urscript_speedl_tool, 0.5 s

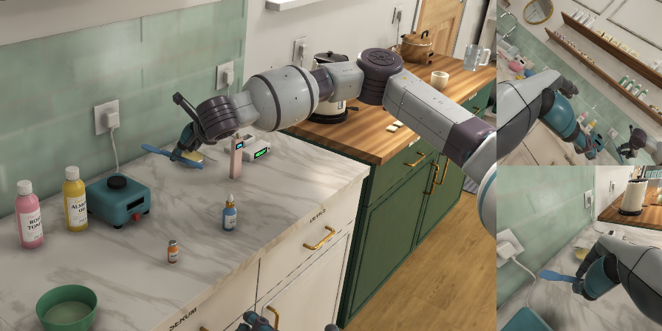R -134 692 1327, -57 81 16, 34 5 94, 1, tips 22 43 153, 24 74 154, 9 55 85. L 107 598 615, -32 4 95, 90 33 29, 119, tips 21 13 152, 30 -130 154, 6 -130 154. Camera 816, 3 47 88, 100 -7 0

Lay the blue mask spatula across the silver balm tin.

speedl(in_tool([0.007, 0.214, 0.063, -0.10, -0.30, 0.10]), a=5) # right
rq_move(255) # right
set_thumb([0.000, 0.000, 0.000]) # right
set_index([0.000, 0.000, 0.000]) # right
set_middle([0.000, 0.000, 0.000]) # right
speedl(in_tool([0.000, 0.000, 0.000, 0.00, 0.00, 0.00]), a=5) # left
rq_move(0) # left
set_thumb([0.000, 0.000, 0.000]) # left
set_index([0.000, 0.000, 0.000]) # left
set_middle([0.000, 0.000, 0.000]) # left
